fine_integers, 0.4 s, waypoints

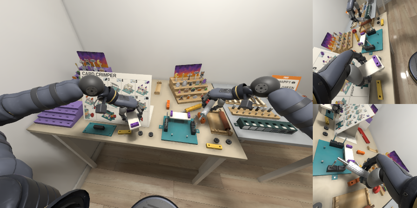R 579 -146 146, 12 11 -99, 44 88 15, 22, tips 15 28 124, 23 65 125, 7 65 125, -10 42 56, -22 42 51. L 421 211 137, 0 0 -100, -59 80 0, 44, tips 15 -17 124, 23 -77 126, 7 -77 125, -10 -43 56, -22 -42 51. Base. Camera 131 20 521, 72 18 -67, 25 -97 0
57850,-14619,14627,7096,29568,2003,2152,1490,2820,12373,2329,6466,12510,687,6479,12490,-1023,4216,5644,-2178,4166,5080,42110,21128,13696,9795,-29792,39,4446,1495,-1725,12431,2327,-7663,12562,658,-7679,12506,-983,-4289,5618,-2171,-4171,5077,0,0,0

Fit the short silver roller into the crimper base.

54116,-7977,14524,13820,26054,3851,674,1803,5689,11228,2206,5014,12044,538,5130,11939,-1050,4211,5662,-2138,4168,5060,42127,21195,13725,9799,-29798,49,2951,1702,-3988,11927,2205,-6366,12357,618,-6494,12209,-1000,-4273,5606,-2134,-4172,5067,9,0,4
